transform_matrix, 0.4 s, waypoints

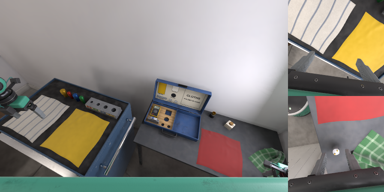R 212 -633 64, 0 0 -100, 93 -36 0, 49. L 439 544 322, 0 0 -100, 0 -100 0, 110. Base. Head 0 49. Camera 130 0 827, 65 0 -76, 0 -100 0
right matrix: 0.363 0.932 -0.003 0.212 0.932 -0.363 0.002 -0.633 0.001 -0.004 -1.000 0.064; gripper: 0.049
left matrix: 1.000 0.001 -0.002 0.439 0.001 -1.000 -0.001 0.544 -0.002 0.001 -1.000 0.322; gripper: 0.110
base: 0.000 0.000 0.000
head: 0.002 0.860

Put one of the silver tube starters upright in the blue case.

right matrix: 0.364 0.932 -0.002 0.212 0.932 -0.364 0.000 -0.632 -0.001 -0.002 -1.000 0.030
left matrix: 1.000 0.001 -0.001 0.439 0.001 -1.000 -0.001 0.544 -0.001 0.001 -1.000 0.323
head: 0.004 0.859
